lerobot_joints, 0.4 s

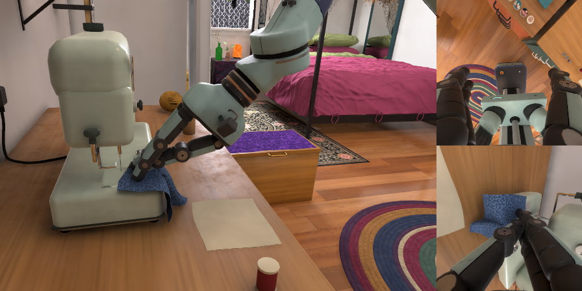R joints -40 -28 -92 133 -146 33 95, 310 -745 81, 44 -54 -72, 46 -56 69, 0, tips 0 24 175, 15 22 191, -15 28 192. L joints -37 26 -4 76 -48 107 91, 528 -5 372, 0 0 -100, 0 -100 0, 152, tips 0 92 177, 15 -91 178, -15 -91 178. Torso joints 423. Camera 689 -418 320, -81 -46 -36, -50 86 4
{"right_j1.pos": -39.8, "right_j2.pos": -28.1, "right_j3.pos": -92.5, "right_j4.pos": 133.5, "right_j5.pos": -145.9, "right_j6.pos": 32.9, "right_j7.pos": 95.2, "right_grip.pos": 0, "right_thumb_x.pos": 0.0, "right_thumb_y.pos": 23.5, "right_thumb_z.pos": 175.3, "right_index_x.pos": 15.2, "right_index_y.pos": 21.7, "right_index_z.pos": 190.6, "right_middle_x.pos": -15.2, "right_middle_y.pos": 28.0, "right_middle_z.pos": 191.5, "left_j1.pos": -37.4, "left_j2.pos": 26.4, "left_j3.pos": -4.5, "left_j4.pos": 76.1, "left_j5.pos": -47.7, "left_j6.pos": 106.8, "left_j7.pos": 91.2, "left_grip.pos": 100, "left_thumb_x.pos": 0.0, "left_thumb_y.pos": 92.0, "left_thumb_z.pos": 176.6, "left_index_x.pos": 15.2, "left_index_y.pos": -90.6, "left_index_z.pos": 178.0, "left_middle_x.pos": -15.2, "left_middle_y.pos": -90.6, "left_middle_z.pos": 178.0, "t1.pos": 423.3}

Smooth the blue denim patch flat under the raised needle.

{"right_j1.pos": -39.3, "right_j2.pos": -27.1, "right_j3.pos": -92.4, "right_j4.pos": 133.5, "right_j5.pos": -144.5, "right_j6.pos": 32.0, "right_j7.pos": 95.0, "right_grip.pos": 0, "right_thumb_x.pos": 0.0, "right_thumb_y.pos": 45.1, "right_thumb_z.pos": 160.6, "right_index_x.pos": 15.2, "right_index_y.pos": -30.5, "right_index_z.pos": 170.7, "right_middle_x.pos": -15.2, "right_middle_y.pos": 11.5, "right_middle_z.pos": 188.6, "left_j1.pos": -37.5, "left_j2.pos": 26.5, "left_j3.pos": -4.5, "left_j4.pos": 75.9, "left_j5.pos": -47.7, "left_j6.pos": 106.9, "left_j7.pos": 91.1, "left_grip.pos": 100, "left_thumb_x.pos": 0.0, "left_thumb_y.pos": 92.0, "left_thumb_z.pos": 176.6, "left_index_x.pos": 15.2, "left_index_y.pos": -90.6, "left_index_z.pos": 178.0, "left_middle_x.pos": -15.2, "left_middle_y.pos": -90.6, "left_middle_z.pos": 178.0, "t1.pos": 423.0}
